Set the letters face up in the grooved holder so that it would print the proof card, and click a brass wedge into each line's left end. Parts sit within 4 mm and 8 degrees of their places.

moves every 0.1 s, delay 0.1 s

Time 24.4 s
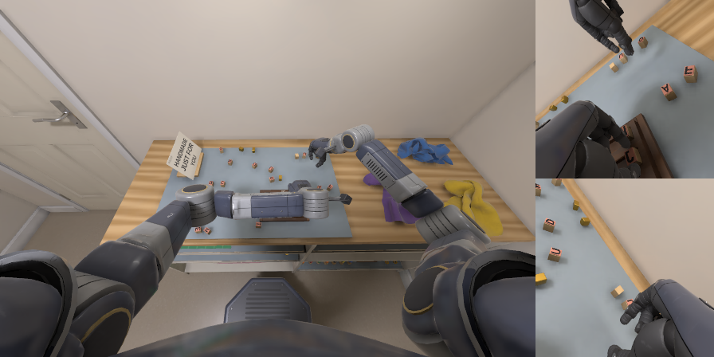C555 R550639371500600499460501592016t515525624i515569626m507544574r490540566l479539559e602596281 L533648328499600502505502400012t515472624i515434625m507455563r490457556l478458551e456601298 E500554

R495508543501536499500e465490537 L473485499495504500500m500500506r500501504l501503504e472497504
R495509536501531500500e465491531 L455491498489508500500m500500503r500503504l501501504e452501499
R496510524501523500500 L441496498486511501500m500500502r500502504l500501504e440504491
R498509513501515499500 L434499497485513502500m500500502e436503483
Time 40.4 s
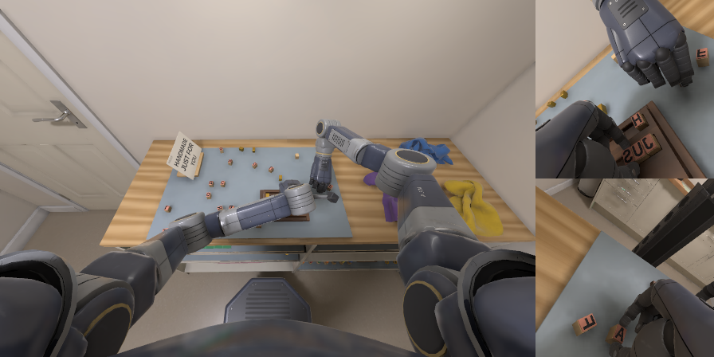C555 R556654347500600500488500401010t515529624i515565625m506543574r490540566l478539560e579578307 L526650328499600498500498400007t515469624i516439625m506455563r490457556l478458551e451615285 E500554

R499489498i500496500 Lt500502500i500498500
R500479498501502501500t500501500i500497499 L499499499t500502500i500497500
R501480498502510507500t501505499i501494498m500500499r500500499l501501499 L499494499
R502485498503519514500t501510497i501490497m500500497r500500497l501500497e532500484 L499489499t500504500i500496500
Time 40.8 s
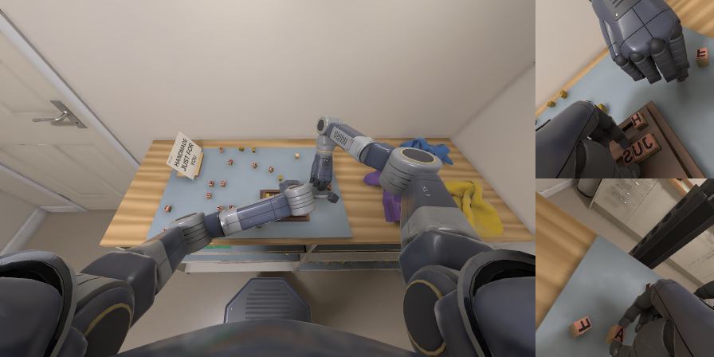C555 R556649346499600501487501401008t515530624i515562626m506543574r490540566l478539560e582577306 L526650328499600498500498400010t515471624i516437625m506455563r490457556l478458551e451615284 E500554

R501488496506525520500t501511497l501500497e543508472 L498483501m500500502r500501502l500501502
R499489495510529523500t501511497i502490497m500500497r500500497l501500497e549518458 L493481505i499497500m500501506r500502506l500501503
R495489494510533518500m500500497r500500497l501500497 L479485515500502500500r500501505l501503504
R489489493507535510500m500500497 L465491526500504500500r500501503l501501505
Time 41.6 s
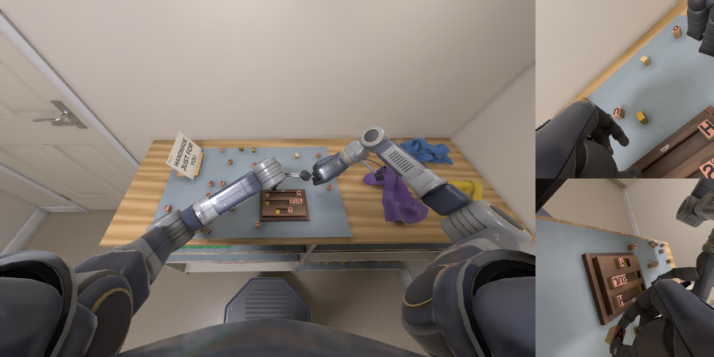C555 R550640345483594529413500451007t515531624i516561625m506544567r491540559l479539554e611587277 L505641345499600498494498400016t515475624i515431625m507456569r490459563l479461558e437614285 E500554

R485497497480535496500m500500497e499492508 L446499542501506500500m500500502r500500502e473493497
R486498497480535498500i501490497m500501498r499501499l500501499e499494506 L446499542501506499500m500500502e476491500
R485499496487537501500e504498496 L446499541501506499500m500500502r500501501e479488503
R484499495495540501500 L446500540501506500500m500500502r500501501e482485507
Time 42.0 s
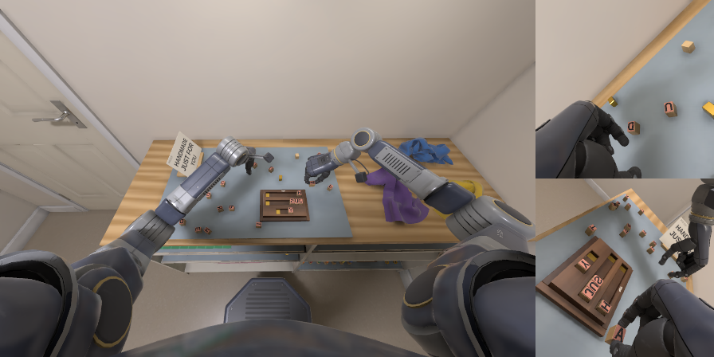C555 R544639343500600505400500502007t515531624i516561625m507544564r490541557l479540552e612584279 L481641364500600499484499401016t515475624i515431625m507456571r490459565l478461560e425611283 E500554

R484499493499540500500m500501499r500502499l500501499e508503485 L453501535501505500500m500500502e487485508
R484500493500539500500e498522484 L462503528501504500500e492487508
R484500494500539501500e488535486 L474507519501503500500
R485500495500539500500e483534492 L484510512
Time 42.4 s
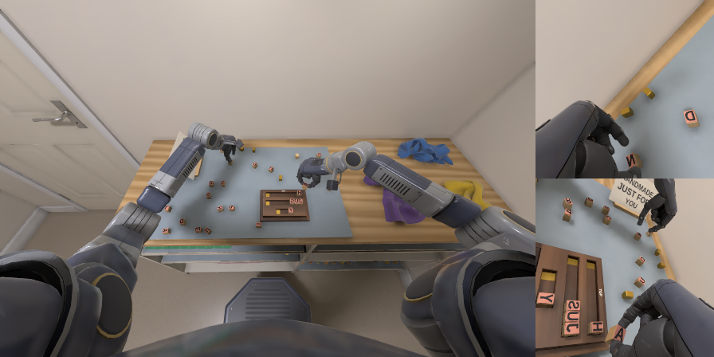C555 R537639340501600500419501558007t515531624i516561625m507545563r490543556l478542551e615587272 L461642380500600499477499403016t515475624i515431625m507457574r490460566l478461560e418605286 E500554

R486502495500540500500 L492507506
R486503496501540500500 L498502501
R488505496501537499500
R491507497500532499500e471521511
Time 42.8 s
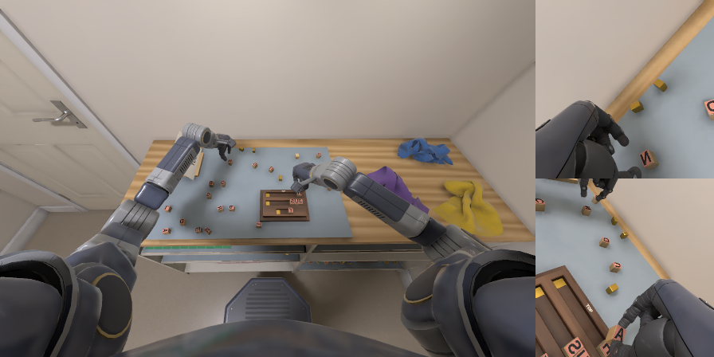C555 R532640339499600500459500591007t515531624i516561625m507545563r490543556l478542551e605603270 L456646383500600500475500403016t515475624i515431625m507457574r490460566l478461560e418604287 E500554

R495511498500521500500e481512507 L500500498500501500500
R498515499500509499500
R500512498500503499500 L500499499
hold
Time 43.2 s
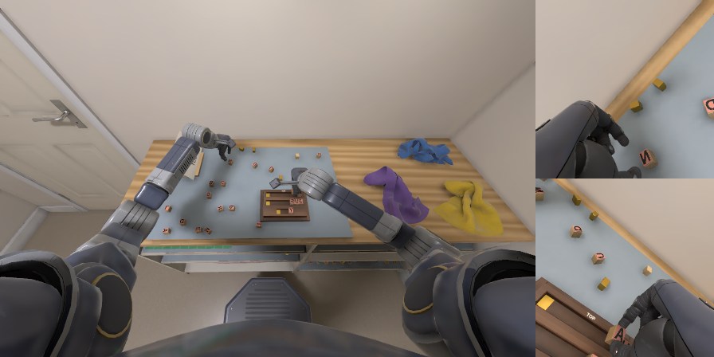C555 R528645338500600500498500600007t515531624i516561625m507545563r490543556l478542551e596609272 L456646383500600500475500403016t515475624i515431625m507457574r490460566l478461560e418604287 E500554

hold
hold
R503501499
R505503499500500499500 L501501499
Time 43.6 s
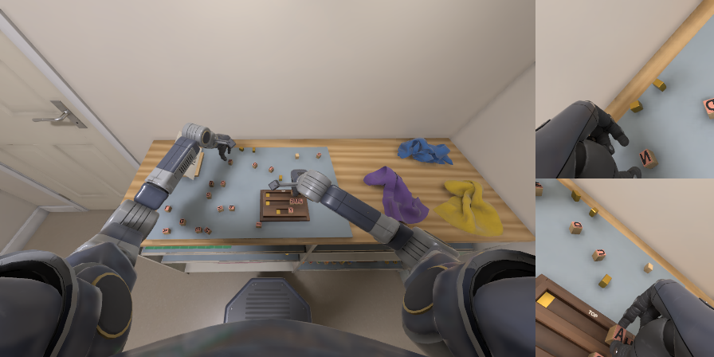C555 R528646338500600501499499600007t515531624i516561625m507545563r490543556l478542551e596610272 L456646383500600500475500403016t515475624i515431625m507457574r490460566l478461560e418604287 E500554

R503505499 L505509498
R501505499 L508517497
R502505500 L505517498500499500500
R503505500 L501513498t500496500i500503500
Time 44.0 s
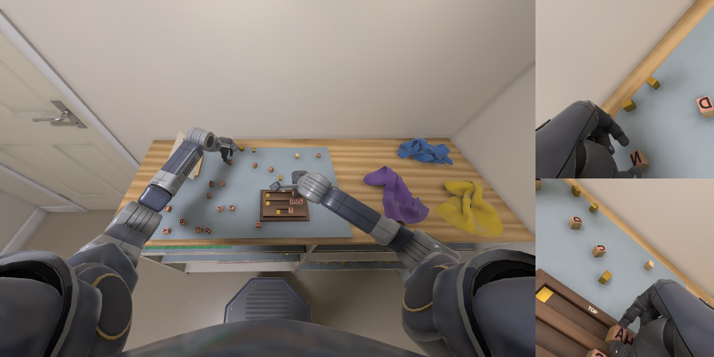C555 R529648338501600501499499600007t515531624i516561625m507545563r490543556l478542551e596610270 L458651383500600500475500403016t515475624i515431625m507457574r490460566l478461560e420605286 E500554

R502503499t502511497 L500507498
R501502499t502508498i501493498 L500503499t500496500i500504500
Rt500503499i500497499 Lt500496500i500504500
R500501499t500499500i500501500 L500500499t500496500i500504500
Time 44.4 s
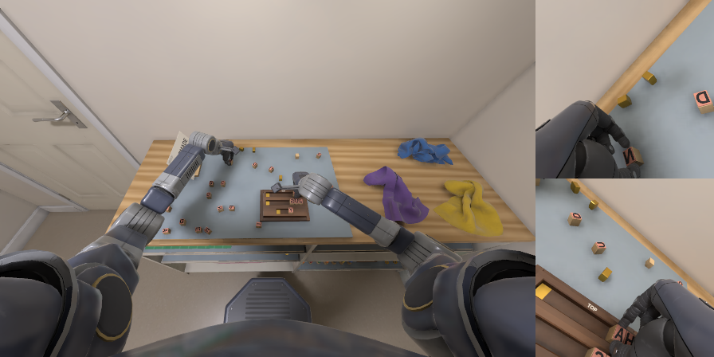C555 R530650338501600501499500600008t516531624i516561625m507545563r490543556l478542551e596611269 L458654383500600500476500403010t515471624i515435625m507457574r490460566l478461560e421606286 E500554

Rt500498500i500502500 Li500504500
R500499499t500497500i500503500 L500498499t501500500i500501500
R500494499t500498500 L500489499t501496499i501504499m500500499r500500499l501500499
R500488498t500496500i500503500 L502478498t501491497i502508497m500500497r500500497l501500497
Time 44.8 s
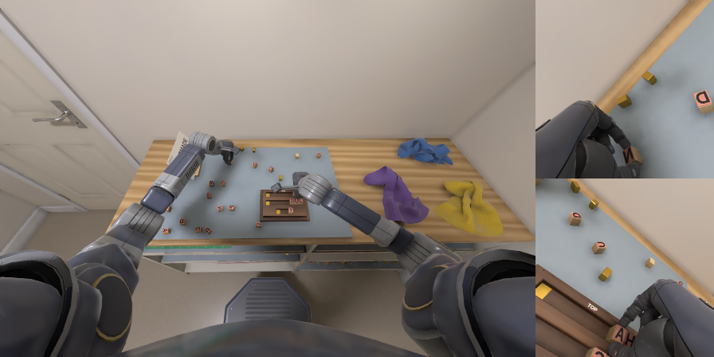C555 R530650338501600500499500600012t515528624i516564625m507545563r490543556l478542551e596611269 L458653383500600499476499403008t515470624i515437625m507456574r490460566l478461560e421606286 E500554

R501483498t500498500i500504500m500499504r500499504l500499503 L510468492501498500500t500489497i501510497
R504481499500499500500m500498507 L521465484500496500500i501509497m500500497r500500497l501500497e498496503
R512484499500491500500t500499500m500498507r500498507l501498506 L538476473500495501500i501510497m500500497r500500497e505502501
R521488499500482500500m500500506l500499503 L552490464500495501500t501490497m500500497r500500497l500500498e515509499
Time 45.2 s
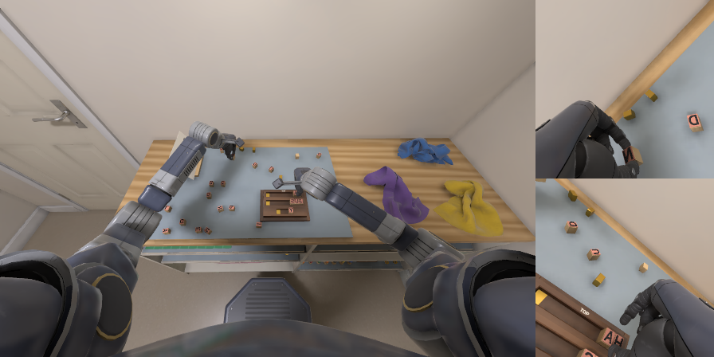C555 R531643338501600500496500600015t515526624i516568625m507544568r490542559l478541554e598609271 L465640378500600500480500402006t515468624i515438625m507456570r490460562l479461556e420605286 E500554

R527491499500474500500m500500505r500501503l500500503 L559497459499494500500m500500497r500500497l500500498e521512499
R530494499500469500500m500500502r500500502l500500502 L559499458499494500500e524510501
R531495499499467501500m500500502r500500502 L558500459500494500500m500500497r500499497l500499498e527507504
R530495499499467501500r500499502 L557500460500494500500e530504507
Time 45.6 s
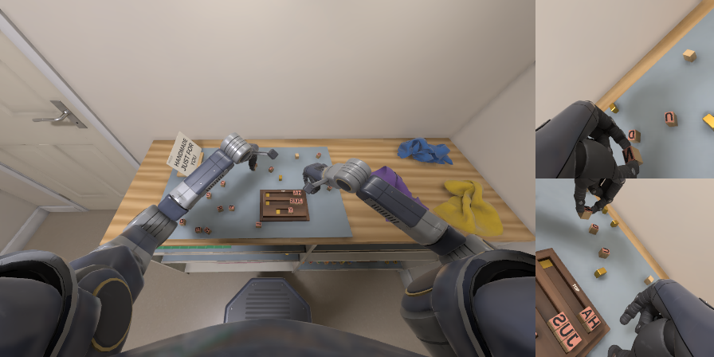C555 R543639338501600500456500590016t515525624i516568625m507543573r490541564l478540558e611599264 L490639361499600500488500401006t515468624i515438625m507456567r490460559l479460554e427610286 E500554

R530494500500467500500l500500501 L557500459500494500500m500500497l500499498e535501509
R529494500500467500500 L556501460500494499500e538499510
R525494499500470501500 L549504465500494499500m500499498r499499499l500499499
R520495499500475501500 L538509472499495500500
